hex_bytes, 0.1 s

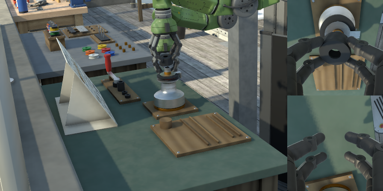R 54 608 1959, 0 100 0, 100 0 2, 30, tips 18 -23 146, 18 23 146, -18 23 146, -18 -22 146. L 48 474 1709, 0 100 0, 97 0 26, 33, tips 19 24 146, 18 -25 145, -18 -24 146, -18 24 145. Base. Camera 686, -3 34 94, 100 7 0

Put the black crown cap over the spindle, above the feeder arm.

7FE7FB803800800800C3D80080080080080080080080080080080080080A80080D8197EF800DC3800800800800800800800800800800800800800800800
